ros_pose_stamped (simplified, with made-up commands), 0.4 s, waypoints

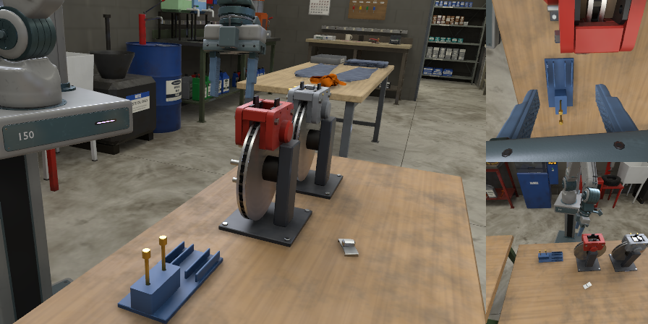R 561 154 1058, 12 -17 -98, 93 35 5, 60. Base. Camera 1093 -479 1195, -58 75 -32, 78 63 5
pose: {position: {x: 0.5608, y: 0.1539, z: 1.0576}, orientation: {x: 0.567, y: 0.817, z: -0.038, w: 0.098}}
gripper: {position: 0.0604}
base: {forward: 0.0000, left: 0.0000, turn_left: 0.000}

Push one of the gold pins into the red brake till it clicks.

pose: {position: {x: 0.5801, y: 0.0451, z: 0.9951}, orientation: {x: 0.473, y: 0.827, z: -0.113, w: 0.283}}
